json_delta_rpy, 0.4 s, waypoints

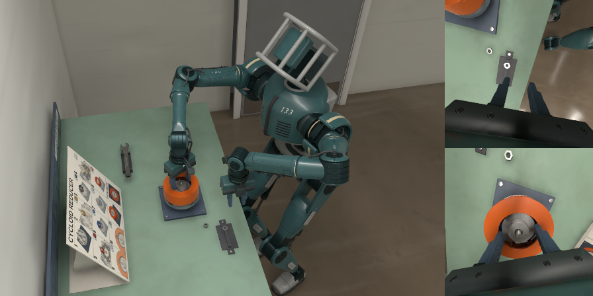R 518 -29 107, 1 0 -100, 98 18 1, 60. L 416 184 145, -1 0 -100, -94 34 1, 36. Base. Camera 1072 1039 1408, -41 -60 -68, -84 55 3

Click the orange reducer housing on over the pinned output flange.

{"right": {"position": {"x": -0.4, "y": 0.3, "z": -9.3}, "rotation": {"roll": 0.0, "pitch": -0.1, "yaw": 0.0}, "grip": 0.64}, "left": {"position": {"x": -0.5, "y": 0.0, "z": 0.3}}}
